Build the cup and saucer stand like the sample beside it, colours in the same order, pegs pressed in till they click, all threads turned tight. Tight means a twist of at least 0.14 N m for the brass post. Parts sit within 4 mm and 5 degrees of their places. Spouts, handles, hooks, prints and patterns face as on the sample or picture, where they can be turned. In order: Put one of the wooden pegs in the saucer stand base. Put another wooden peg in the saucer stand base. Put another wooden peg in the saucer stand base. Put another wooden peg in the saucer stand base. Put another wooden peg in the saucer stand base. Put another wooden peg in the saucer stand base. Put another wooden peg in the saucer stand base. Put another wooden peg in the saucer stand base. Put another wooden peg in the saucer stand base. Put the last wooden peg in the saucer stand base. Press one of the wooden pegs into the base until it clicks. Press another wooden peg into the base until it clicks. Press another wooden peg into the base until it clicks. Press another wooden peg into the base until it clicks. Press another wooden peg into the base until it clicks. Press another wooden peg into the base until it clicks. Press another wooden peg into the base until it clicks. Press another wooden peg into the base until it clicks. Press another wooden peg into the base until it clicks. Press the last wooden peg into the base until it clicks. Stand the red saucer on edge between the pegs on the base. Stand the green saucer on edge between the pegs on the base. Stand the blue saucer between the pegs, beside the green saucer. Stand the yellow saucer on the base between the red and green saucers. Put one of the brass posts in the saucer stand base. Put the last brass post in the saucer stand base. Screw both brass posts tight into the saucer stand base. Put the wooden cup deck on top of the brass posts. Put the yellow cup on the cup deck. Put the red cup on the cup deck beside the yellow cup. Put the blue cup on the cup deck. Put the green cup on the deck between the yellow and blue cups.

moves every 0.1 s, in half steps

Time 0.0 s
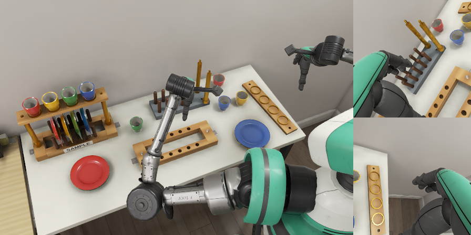C553 R605702446500600500510500600096t515488623i521606624m504606625r487607622l472604602e683674399 L511717426499600500490500400096t515512623i521394624m504394625r487393622l472396602e484724344

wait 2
Ri501500500r500489501l500498501
Ri502500500m501500500r500458494l502476507
Ri502500500m502500500r502437467l506446496
Rm502500500r503450448l507439468
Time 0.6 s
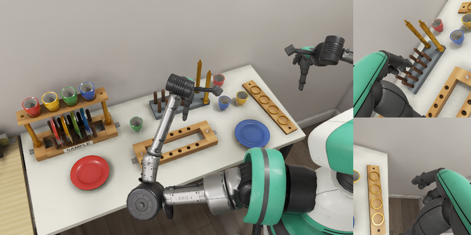C553 R605702446500600500510500600096t515488623i523605624m505606625r488562613l474576609e683674399 L511717426499600501490500400096t515512623i521394624m504394625r487393622l472396602e484724344

Rr502477457l505462455
Rl501489465
Rl500500486
Rr500500498l500502495
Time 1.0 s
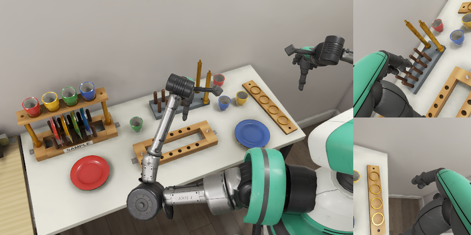C553 R605702446500600500510500600096t515488623i523606624m506606625r490539570l478538563e683674399 L511717426499600501490500400096t515512623i521394624m504394625r487393622l472396602e484724344

Rr500500498l500501497 B500503503
Rr500500498 B501510511
Rr500500498 B501520523
Rl501500499 B502530534
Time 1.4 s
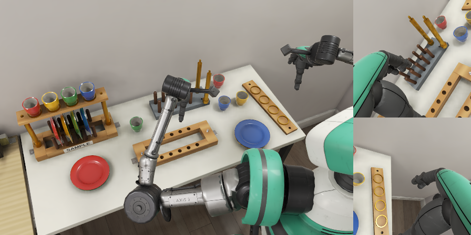C553 R599702446499600500507500600096t515488623i523606624m506606625r490539568l478539560e677674402 L506716424498600501493500400096t515512623i521394624m504394625r487393622l472396602e480724340

R487500500 B502539544
Rr500501499 B502546552
B501552558
Rr500501499 B501555562
